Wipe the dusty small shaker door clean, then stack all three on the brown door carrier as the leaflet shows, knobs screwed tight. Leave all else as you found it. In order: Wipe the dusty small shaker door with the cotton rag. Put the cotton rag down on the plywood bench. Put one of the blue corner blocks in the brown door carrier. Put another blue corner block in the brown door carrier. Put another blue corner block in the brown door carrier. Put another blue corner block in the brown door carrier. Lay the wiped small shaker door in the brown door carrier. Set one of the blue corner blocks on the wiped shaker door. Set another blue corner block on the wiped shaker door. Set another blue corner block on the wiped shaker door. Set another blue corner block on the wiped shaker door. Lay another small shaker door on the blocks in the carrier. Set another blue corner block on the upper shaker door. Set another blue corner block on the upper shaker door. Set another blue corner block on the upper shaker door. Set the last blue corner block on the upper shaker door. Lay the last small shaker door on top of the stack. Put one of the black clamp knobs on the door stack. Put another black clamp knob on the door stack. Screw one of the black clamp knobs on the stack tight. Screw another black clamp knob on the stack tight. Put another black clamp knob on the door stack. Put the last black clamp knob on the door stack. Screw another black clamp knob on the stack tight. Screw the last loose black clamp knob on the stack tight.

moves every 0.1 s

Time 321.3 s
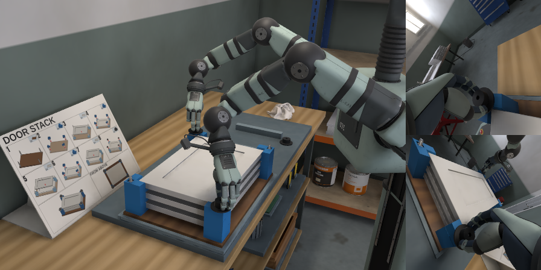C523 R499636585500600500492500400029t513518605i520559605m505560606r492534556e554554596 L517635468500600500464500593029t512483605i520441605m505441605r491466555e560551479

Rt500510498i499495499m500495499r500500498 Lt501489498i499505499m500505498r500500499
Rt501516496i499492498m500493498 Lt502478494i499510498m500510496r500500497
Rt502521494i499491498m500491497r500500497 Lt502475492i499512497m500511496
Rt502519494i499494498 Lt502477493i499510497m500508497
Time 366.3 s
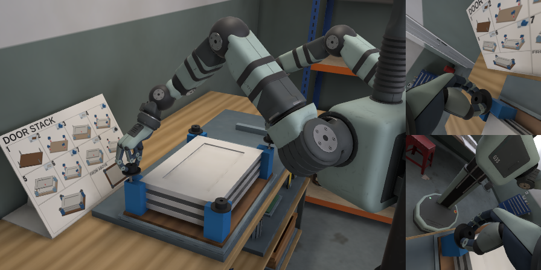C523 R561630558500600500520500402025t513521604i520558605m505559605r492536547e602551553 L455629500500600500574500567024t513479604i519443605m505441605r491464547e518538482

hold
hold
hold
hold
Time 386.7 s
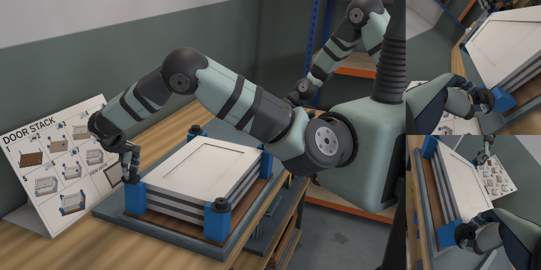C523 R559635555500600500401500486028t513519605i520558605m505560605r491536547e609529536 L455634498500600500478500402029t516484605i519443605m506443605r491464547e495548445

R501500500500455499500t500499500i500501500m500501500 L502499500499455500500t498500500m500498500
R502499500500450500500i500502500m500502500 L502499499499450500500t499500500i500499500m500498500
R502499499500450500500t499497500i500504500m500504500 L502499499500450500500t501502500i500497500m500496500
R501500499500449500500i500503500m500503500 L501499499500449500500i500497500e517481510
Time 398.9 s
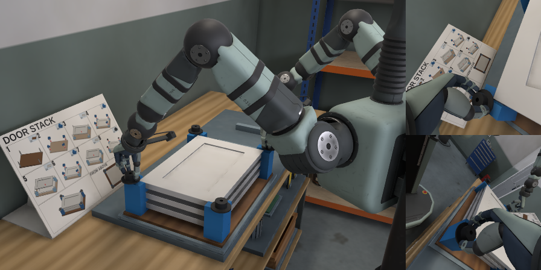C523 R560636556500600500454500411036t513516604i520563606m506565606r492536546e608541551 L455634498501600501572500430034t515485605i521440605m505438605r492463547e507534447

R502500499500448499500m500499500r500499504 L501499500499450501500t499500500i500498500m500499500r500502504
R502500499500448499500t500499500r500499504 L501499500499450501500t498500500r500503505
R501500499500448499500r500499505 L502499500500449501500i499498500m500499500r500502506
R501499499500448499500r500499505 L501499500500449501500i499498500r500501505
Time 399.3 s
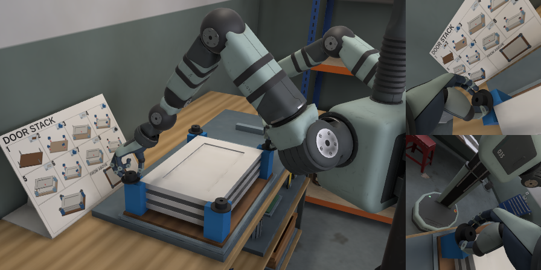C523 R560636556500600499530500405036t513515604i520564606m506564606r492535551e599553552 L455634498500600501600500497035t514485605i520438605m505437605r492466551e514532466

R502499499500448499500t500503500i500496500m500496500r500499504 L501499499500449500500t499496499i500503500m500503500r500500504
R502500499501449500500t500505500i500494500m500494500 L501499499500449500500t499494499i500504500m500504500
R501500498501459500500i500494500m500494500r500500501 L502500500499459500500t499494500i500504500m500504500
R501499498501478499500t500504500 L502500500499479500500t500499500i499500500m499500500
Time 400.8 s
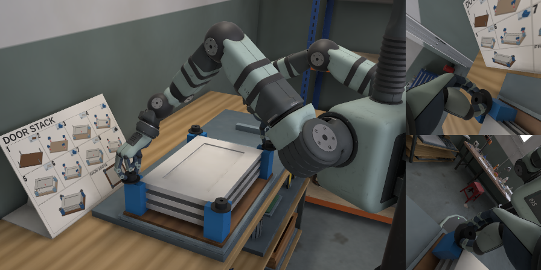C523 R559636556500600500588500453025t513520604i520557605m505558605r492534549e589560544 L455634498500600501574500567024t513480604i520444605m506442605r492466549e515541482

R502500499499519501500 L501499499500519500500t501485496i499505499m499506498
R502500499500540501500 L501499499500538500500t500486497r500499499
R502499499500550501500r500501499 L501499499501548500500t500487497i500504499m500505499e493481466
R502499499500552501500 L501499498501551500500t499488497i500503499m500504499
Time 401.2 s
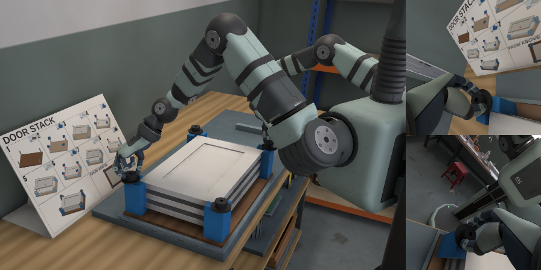C523 R560636556500600500564500423025t512520604i520556605m505558605r492535548e595557550 L455634498500600500594500535024t514480604i519444605m505442605r492465547e515535473

R501500499500552501500t502511498i499495499 L501499498501551500500t499489497
R501500499500553501500t503511498m500494498r499501499 L501499499500551500500
R501499500499552501500 L500499499500551500500t498489498
R501499500499552501500e524474498 L500499499501551500500t497488497i499504499
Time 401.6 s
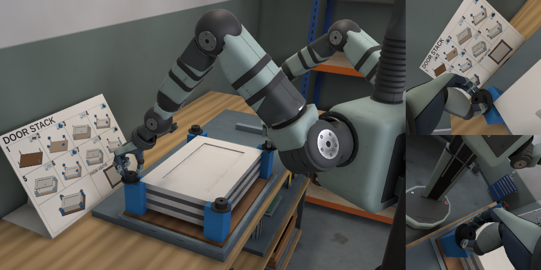C523 R560636555500600500482500402025t511520604i520557605m506558605r491536547e604546551 L455634498501600500589499454025t515480604i520443605m505442605r492464547e509532454

R501500501500552501500 L499499499501551500500t497486497i499505499m501505498
R501500501501552501500t503509498 L499498500501552500500
R501499501500552501500 L499499500501552500500t497487497
R501499501500552501500 L499499501502551500500
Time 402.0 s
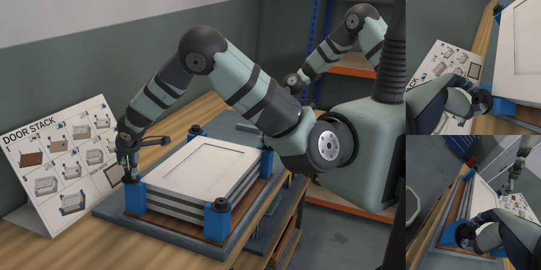C523 R559636555500600500423500436025t512520604i520557606m506559605r491536547e613535547 L455634498501600499541499409025t515480605i520443605m505442605r492464547e502539442

R501500501500552501500 L499498501501551501500t496488497i500504499m500504499
R501499501500550500500t502507499i499495499m500495499 L498498501501549501500t497490497i500503499m500503499
R501499501500532500500t500502500i500498500m500498500 L498499501501532500500t499496500i500501500m500501500
R501500501501509500500t499500500i500499500m500500499 L499499501501510500500t499500500i499500500m500500499
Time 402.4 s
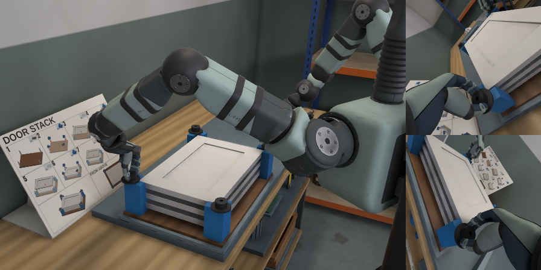C523 R559636555500600500400500506026t513520604i520558606m506559606r491536547e613528537 L455634497501600499470500405026t516480604i520442605m506442605r492464547e495549444

R502500501501482500500t499499500i500501500m500501500 L500498502500484501500t499501500i499500500m500499500
R502500501500460500500 L501498501500462501500t499501500
R502500501500449500500t500499500i500501500m500501500 L502498501500452501500i500499500
R502500500500447499500t500498500i500502500m500503500 L503499500500450500500t500501500i500498500m500497500e517478495
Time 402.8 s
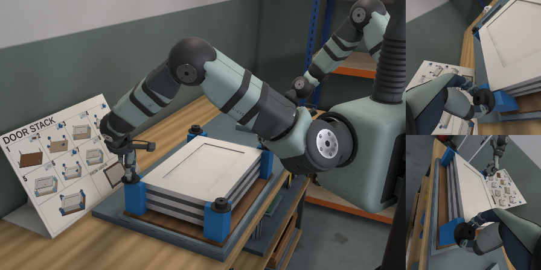C523 R559636556499600500408500461030t512518604i521560606m506561606r491536547e614532545 L455634498501600500514500401031t514485605i520442605m506441605r492464547e500541442

R502500499500447499500t500497500i499503500m500504500 L502499499500449500500t501502500i500496500m500496500
R502500499500448499500i499503499 L501499499499449500500t501502499
R502500499500448500500m500501500r500499501 L501499499499449501500t500501500
R501500499500448500500r500499504 L502499500499450501500t499500500i500499500r500501504
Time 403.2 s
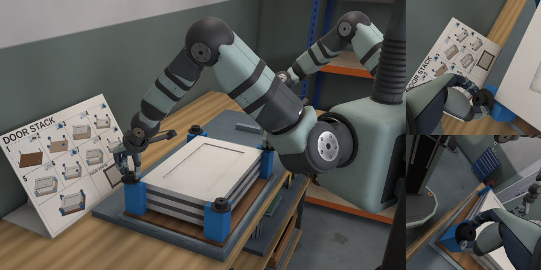C523 R559636556500600500454500411035t512516604i520563606m506564606r491536547e608543551 L455634498501600500572499431036t515486605i520438605m506438605r492464547e507533448

R501499499500448499500r500499505 L501499500500451501500t499499500i500499500r500502505
R502499499500448499500r500500505 L501499500500451501500t498499500m499499500r500502505
R502500499501448499500r501499504 L501499499500449500500r500501504
R501500499501448499500t500501500i500499500m499498499r501499504 L501499500499449500500t499498500i500501500m500501500r500500504
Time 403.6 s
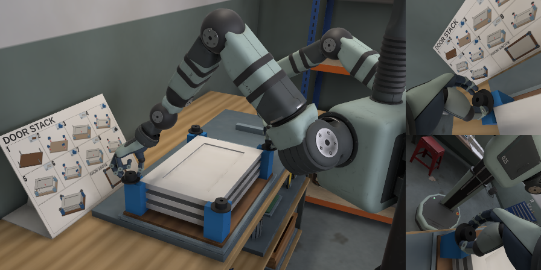C523 R559636556499600499540500408036t512516604i520564605m506564606r491535553e598554552 L455634498500600501600500507036t513486605i520437605m505437605r492467553e514533468

R501499498501449499500t500505500i500495500m499494499 L501499500499449501500t500495500i500505500m500504500
R502499499500451499500 L502499500500451501500t500494500
R502500499500468499500t500505500i500495500m500495500 L502499500500468500500t500499500i500505500m500504500
R501500498501488499500i500499500m500499500 L502499500500488500500t500496499i500501500m500501500
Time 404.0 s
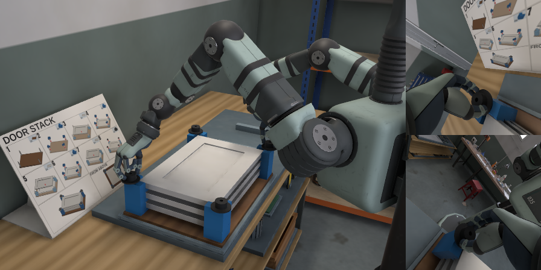C523 R559636556500600499586500450028t513519605i520560605m505559605r492534555e589560545 L455634498499600501577500563029t512483605i520441605m505440605r492466556e515541482

Rt501514496i499494499m500494498r500500498 L502499499t501489497i500503499m500503499r500500498
R503500499t502524492i499489497m500490496 Lt501486497i500504499m500504499
Rt501523492i499490497r500500497 Lt500491498i500503499r500500497
R503499499500503500500t501521494m500490497 L501499499500502500500t500489498i499504499m500505498
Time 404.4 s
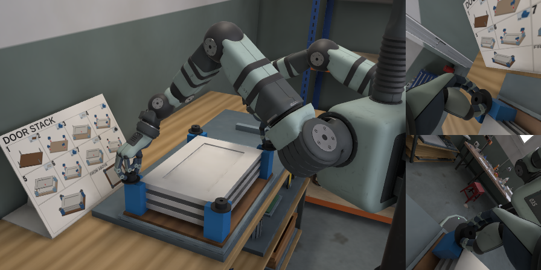C523 R559636556500600500589500453025t513521604i520558605m505558604r492534553e589560544 L455634498500600501574500567026t513480604i520443605m505441605r492466554e515541482

R503499499500520501500t500519494i499491498r500500498 L501499498500519500500t501487497i499505499m500506498r500500498
R503500499500540501500i499492498m500491497r500500498 L501499499500538500500t501485496i499505499m500507498r500500498
R503500499499550501500t501512497i499495499m500494498r500500498 L501499499500548500500t500483495i499505499r500500498
R502500498499552501500t502511498i500497500m500495499r500500498 L501499498501550500500t499482495m500507498r500500498
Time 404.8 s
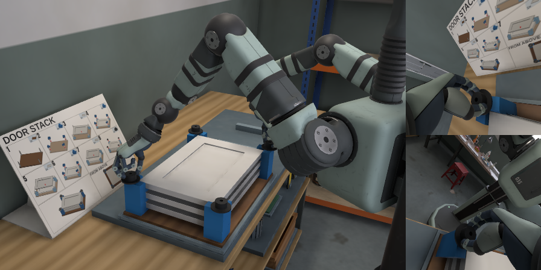C523 R559636556500600499557500418025t511520604i520557605m505558605r492534551e595557550 L455634498500600500596500527024t514480604i520444605m505442604r492466551e515535474

R501500499500553501500r500500498 L501499498501551500500t499481495i499508498m500509497r500500498
R501499499500552500500t504513497i500496499m500494498r500500498 L500499498501551500500t499482495r500500498
R501500499500553501500 L500499499500552500500t498483495i499507498m500508497r500499498
R501500500500553501500t503510498i499497499m499495499r500501499 L499499499500551500500t498484496i499506499m500507498
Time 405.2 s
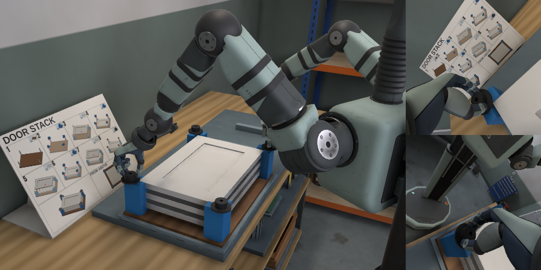C523 R559636556500600500492500400025t511520604i520557605m506559605r492534548e604546552 L455634498501600500593499462024t514480604i520444605m505442605r492466549e510532454

R501499500500554501500t503510498 L499499499501551500500t497485496i499505499
R501500500500553501500t503511497i499496499m499494498 L499499499501551500500t497486497m500506499r500499499e479519472
R501500501500553501500t503512497i499495499m500493498r499501499 L498499500501552500500t497487497i500504499
R501499501500552501500t502510498i499496499m500494498 L498499500501552500500t497488497m500505498
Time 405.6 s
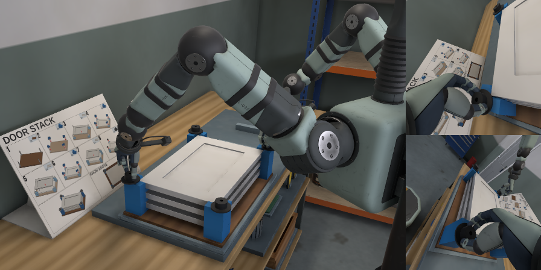C523 R559636555500600500424500436025t512521604i520558605m505559605r492535548e612535547 L456634498501600500542499409025t514481605i520444605m505442605r492465548e502539441

R501499501500552501500t502512497i499494499m500492498 L498498500501552501500t496488497i500503499m500504499r500499499
R501499501500550501500t502511498i499494499m500493498 L498499501501549501500t496491498i499502499m500503499
R501499501500533501500t500504499i500498499m500497499 L498499501501532500500t499497500i500501500m500501500
R501500501500509500500t499499500i500500499m500500499 L498499501501510500500t500501500i499500500m499500500r500501501
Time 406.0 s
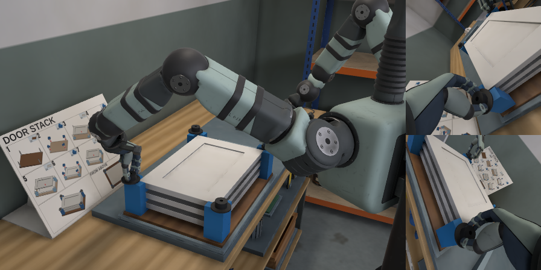C523 R560636555500600500400500503026t513521604i520559605m505560605r491536547e612528537 L455634497501600499472500404026t514481605i520443605m506442605r492464547e495549444

R501500501500482499500i500501500m500501500 L500499501500484501500i500501500m500499500
R502500501501460499500t500499500 L501498501500462501500t500501500i499501500
R502500500500449500500i500501500m500502500 L502498500500451500500t500501500i500500499m500498500
R502499499500447500500t500498500i500502500m500503500 L503498499500450500500t501501500i500498500m500497500
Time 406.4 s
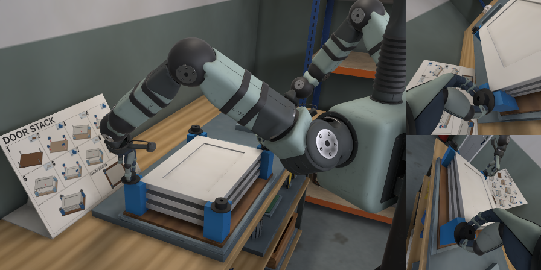C523 R559636556500600500408500460030t513519604i520561605m505561605r491536547e613532545 L455634498501600500514500401030t513485605i520443605m506441605r492465548e500541442

R502499499500448500500t500497500i500503500m500503500 L502499499499450501500t501503500i500496500m500496500
R501500499500448499500i500503500 L501499499499450501500t501503499
R501500500500448499500t500498500i500501500r500499502 L501499500500450501500t500501500i500496500r500501502e516486526
R501500499500448499500r501498505 L501499500500450501500t499499500m500499500r500501505
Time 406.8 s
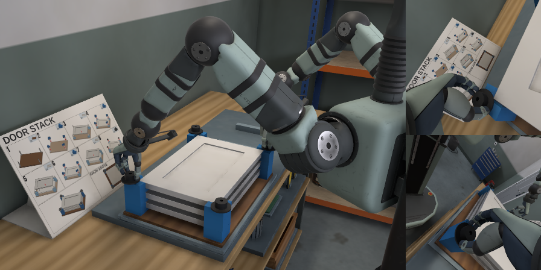C523 R559636556499600500463500407035t513516604i520564605m505564605r491536547e607543551 L455634498501600500578500437037t514487604i520438605m505437605r492465548e507533448

R502500499500448499500t500499500r501498506 L501499499500450500500
R502500499500448499500 L501499500500450500500r500501505
R502500499500448499500r500500504 L501499500499449501500t499499500
R502499499500449499500t500501500i500499500m500499500 L501499500499449501500t499498500i500501500m500501500r500500503
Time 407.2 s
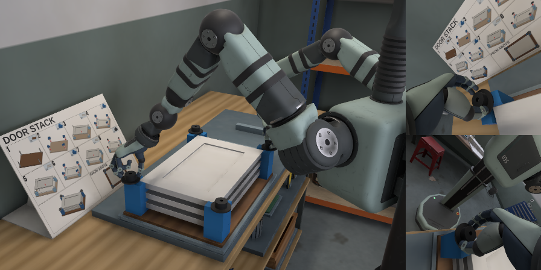C523 R559636556499600499540500408036t513516604i520564605m505564605r492534553e598555552 L455634498500600501600500507036t513486605i520437605m505437605r492467554e513533468

R502499499501449499500t500505500i500495500m500495500 L501499500500449501500t499494500i500505500m500505500
R501500499501451499500 L501499500500452500500
R501500498500467499500t500505500i500495500m500495500 L502499499500468500500t500499500i500505500m500505500
Rt500504499i500499500m500498499 L502499499500487500500t501494499i499501500m500501500
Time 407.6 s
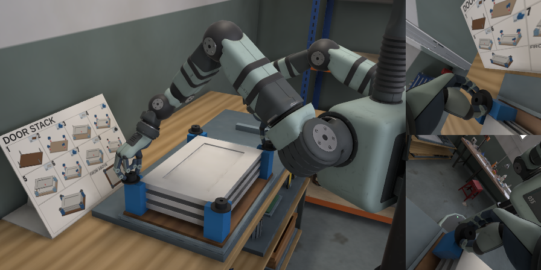C523 R559636556500600499588499452028t513519605i520559605m505560605r492534555e589560545 L455634498500600501576500565029t512483605i520442605m506441605r492466556e514541481

Rt501515496i499494498m500494497r500500498 L502499500t502485496i499504499m500505498r500500498
Rt502524492i498489497m500489496 Lt503476493i499508498m499508497
R502499499501503500500m500490496r500500497 L501499499500503500500t502485496i499504498m499506497r500500497
R502499499501520500500i499490497m500490497 L500499499500519500500t502489498i499503499m500505498
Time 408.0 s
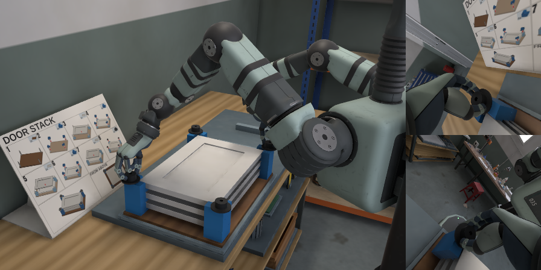C523 R559636556500600499588499453025t513520604i520558605m505558604r492534553e589560545 L455634498500600501574500567025t512479604i520443605m505441605r492466554e515541481

R503499499500540501500t501522493r500500498 L500499499500539500500t502488497m500506498r500500498
R503499499499550501500t501520494i499490498m499491497r500500498 L501498499500549500500t501484496i500504499m500506498r500500498
R502499499500552501500t502519494i499492498r500500498 L501499498501551500500t499482495i500505499m500507498r500500498
R502499498500553501500t503517496i499494499m500493498r500500498 L501499498501551500500t498482495i500506499r500500498
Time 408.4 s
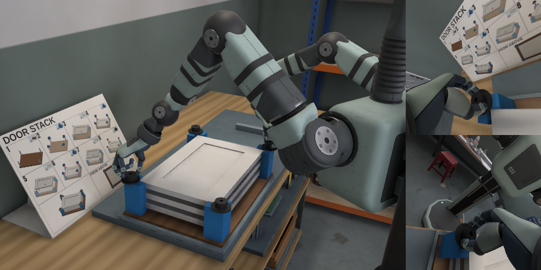C523 R559636556500600499548499413025t511521604i520557605m505558605r492534551e598555552 L455634498500600500599500517024t515480604i519443604m505442604r492466551e514533469

R501499499500553501500t503514496i499495499r500500498 L500499498501551500500t497483495r500500498
R501499499500553501500t503513497m500494498r500501498 L500499498501551500500i499505499r500500498
R501499500500553501500t503512497i499496499 L499499498501551500500t497484496i499504499m500506498r500499498
R501499500500553501500r500501499e523473494 L499499499501551500500t496486496
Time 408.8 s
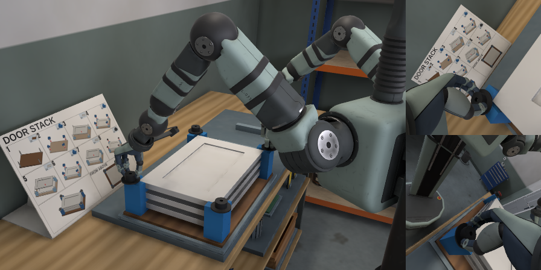C523 R560636556500600500463500407025t512521604i520558605m505559605r492535548e606543551 L455634498501600500578499438024t515480604i519444605m505442604r492466548e507533448

R501499500500552501500t503512497i499495499m500494498r500501499 L498499500501551500500m500505498
R501499501500552501500t503514497i499494499m500493498 L498499500501552501500t495487496i500503499r500499499
R500499501500552501500t503515496i499493498m500492497 L498498500501552501500
R500499501500553501500i499492498 L498498500501552500500m500504499
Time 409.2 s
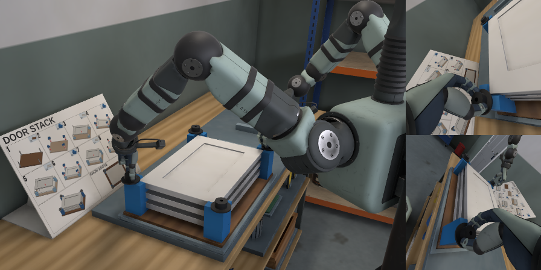C523 R560636555500600500408500460025t513521604i520559605m505559605r492536547e614532545 L456634498501600499515499401025t515480604i520444604m505442604r492464547e500541442

R500499501500550501500t502512497i499494498m500493498 L497498501501549500500t496488497
R501499501500532501500t500504499i500498499m500497499 L497498501502532501500t498496499i500501500m500501500
R501499501500509500500t499500500i500501500m500501500 L498499501501510501500t500501500i499500500m500500499
R501500501500482500500t499500500 L500499502500484501500i499501500m500500499
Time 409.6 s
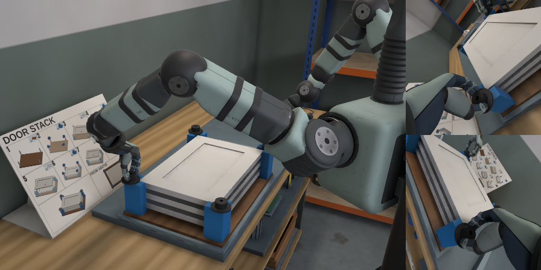C523 R559636555500600500400500506027t513520604i520559605m506560605r492536547e613528537 L455635497501600499469500405027t516481604i520442605m505441604r492464547e495549444

R501500501500460500500t499500500i500501500m500501500 L501498502500462501500t499501500i499500500m500499500
R502500500500450500500t500500499i500501500m500502500 L502498501500452501500t499500500e516476488
R502499500501447500500t500498499i500503500m500503500 L502499499500450500500t500501500i500498500m500497501
R502499499500447499500t500497500i500503500m500503500 L502499499500450500500
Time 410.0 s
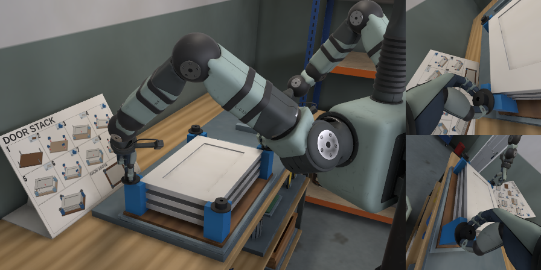C523 R559636556500600500412500452030t513519604i520561605m505562605r492536547e613535548 L455635498501600499523499403031t513485605i519442605m505441604r492464547e501539441

R502500499500448499500 L501499499500450501500m500498500
R501500499500448499500r500499503 L501499500500450501500i500499500
R501500499500448499500t500499500r500499504 L502499500500450501500
R502500500500448499500t500499500r500499505 L502499500499450501500
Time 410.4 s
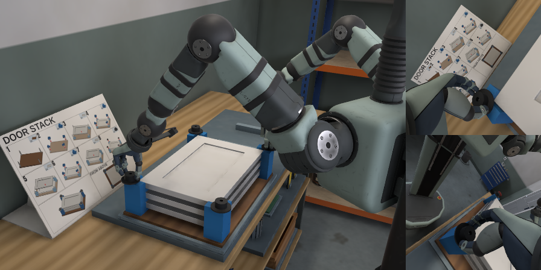C523 R559636556499600500472500404035t513516604i520564605m505564605r492535549e605546552 L455635498501600501583500445033t514485605i519440605m505438605r492464547e508533452

R502500499500448499500r500499505 L501499500499449500500
R502500499500448499500r500499504 L501499500500449500500
R501499499500448499500t500501500i500499500m500499500 L501499500500449501500t498498500m500500501r500502508
R501499499501449499500t500504500i500496500m500495500 L501499499499449501500t498499500i501504500m500504501
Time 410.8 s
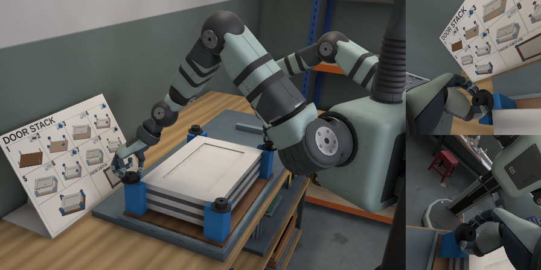C523 R559636556500600499557500418036t513516604i520564605m505564605r492534555e595557551 L454634498500600501597500525033t514485605i519439605m505438605r492465549e514535472

R501500498501451499500r500500501 L502499500499451500500r500501507
R502500498500468499500t500504500i500496500m500495500 L502500500500468500500t500497499i500499500m500500499
R502499499500488500500t500501500i500498500m500499500 L502500500t501488498i499502499m500503498r500500499
R503499499t500509498i499496499m500496498r500500499 L503499499500498500500t502477494i499508498m500509497r500500497
